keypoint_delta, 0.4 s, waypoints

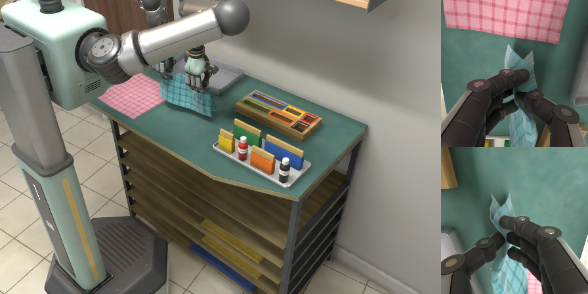R -80 860 1358, 4 100 4, -61 6 -79, 0, tips 0 -21 142, 23 -8 143, 0 -3 145, -23 -4 142. L -217 857 1461, 4 100 5, 60 -6 80, 0, tips 0 10 144, 23 8 142, 0 -5 148, -23 1 143. Base. Camera 1016, 0 64 77, 100 1 0

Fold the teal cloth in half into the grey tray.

R478502597505499508507500507t500506498i500500500m500496497r500500500 L476502594503499506504500505t500486493i500501499m500514494r500501499
